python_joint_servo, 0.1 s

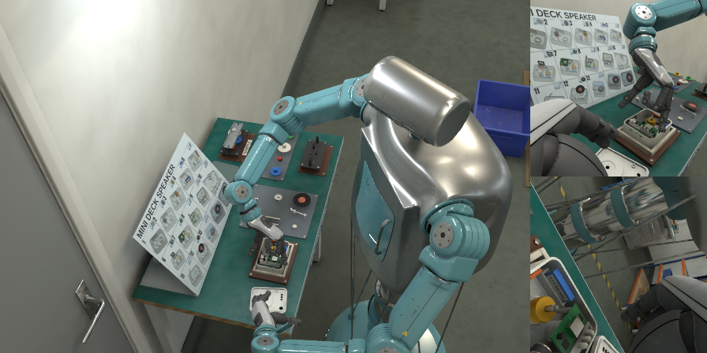R joints 50 39 -76 82 107 -65 -130, 385 -121 883, 24 39 -89, -83 56 2, 67, tips 15 -10 124, 15 101 125, 6 44 75. L joints 37 22 -37 67 94 -82 -28, 398 85 938, -64 -37 -67, -50 86 0, 96, tips 15 12 123, 21 -106 124, 4 -106 125. Torso joints 427. Base. Camera 556 856 2367, -12 -65 -75, -97 25 -6
right.servo_j([0.871, 0.675, -1.320, 1.430, 1.875, -1.129, -2.271])
right.gripper.move(0.067)
right.move_thumb(0.015, -0.010, 0.124)
right.move_index(0.015, 0.101, 0.125)
right.move_middle(0.006, 0.044, 0.075)
left.servo_j([0.639, 0.389, -0.653, 1.166, 1.639, -1.423, -0.493])
left.gripper.move(0.096)
left.move_thumb(0.015, 0.012, 0.123)
left.move_index(0.021, -0.106, 0.124)
left.move_middle(0.004, -0.106, 0.125)
torso.move(0.427)
base.move(0.000, 0.000, 0.000)

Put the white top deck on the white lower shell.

right.servo_j([0.889, 0.662, -1.344, 1.470, 1.814, -1.062, -2.051])
right.move_index(0.015, 0.103, 0.125)
